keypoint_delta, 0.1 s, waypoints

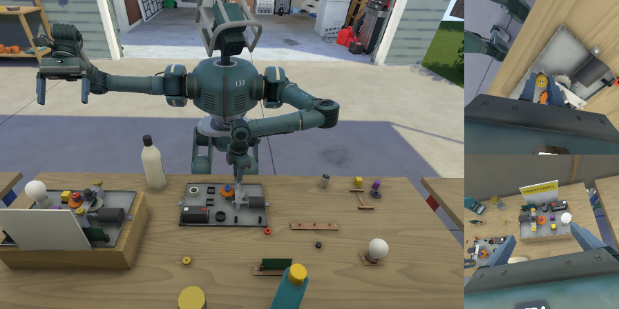R -489 335 683, 7 69 -72, -100 0 -9, 110. L 36 665 727, 0 100 0, 41 0 -91, 22. Base. Camera 743, 1 61 79, 100 -2 0

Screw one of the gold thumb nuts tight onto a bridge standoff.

R501501499 L500499499504500491496500509 B500500500
